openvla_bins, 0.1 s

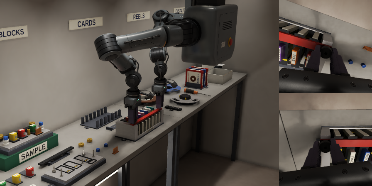R 114 69 2153, -1 96 28, -35 26 -90, 26. L -33 134 1921, -2 96 28, -40 25 -88, 26. Base. Camera 1626, 1 -96 -28

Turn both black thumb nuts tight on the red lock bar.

128 128 128 128 171 140 0 128 128 128 127 171 141 0 128 128 128
